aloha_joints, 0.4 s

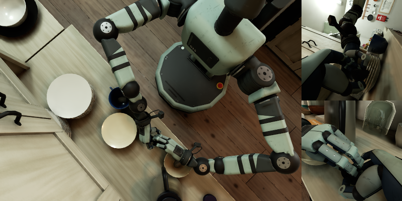R joints 100 18 76 98 26 7 -19, 488 139 44, -27 62 -74, 92 40 0, 14, tips 15 22 91, 14 59 91, 5 38 55, -8 36 48. L joints 107 65 42 108 -29 -32 -115, 490 142 61, 44 -67 -60, 5 68 -73, 31, tips 13 -18 104, 20 -61 105, 6 -61 105, -8 -34 56. Torso joints 577. Camera 475 94 1048, -8 -10 -99, -73 68 -1
[1.866, 1.140, 0.732, 1.888, -0.499, -0.557, -2.003, 0.38, 0.013, -0.018, 0.104, 0.020, -0.061, 0.105, 0.006, -0.061, 0.105, -0.008, -0.034, 0.056, 1.748, 0.320, 1.323, 1.714, 0.448, 0.118, -0.328, 0.17, 0.015, 0.022, 0.091, 0.014, 0.059, 0.091, 0.005, 0.038, 0.055, -0.008, 0.036, 0.048, 0.577]

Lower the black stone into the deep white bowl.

[1.869, 1.137, 0.725, 1.897, -0.500, -0.539, -2.043, 0.38, 0.012, -0.018, 0.105, 0.020, -0.061, 0.105, 0.006, -0.061, 0.105, -0.008, -0.034, 0.056, 1.749, 0.320, 1.323, 1.713, 0.448, 0.118, -0.328, 0.00, 0.015, 0.027, 0.089, 0.015, 0.055, 0.090, 0.005, 0.038, 0.055, -0.008, 0.036, 0.048, 0.577]
